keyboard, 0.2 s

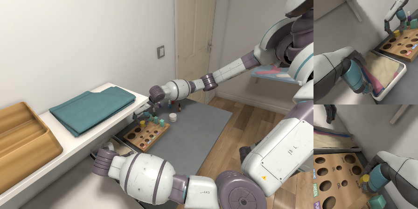R -168 691 793, -5 100 0, -100 -5 1, 29, tips 21 31 153, 30 79 155, 6 82 154. L -294 660 473, -10 98 18, 50 20 -84, 74, tips 21 -10 153, 30 -105 155, 5 -105 154. Base. Camera 755, -5 57 82, 100 9 0

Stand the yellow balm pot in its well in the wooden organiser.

R> f5 x15
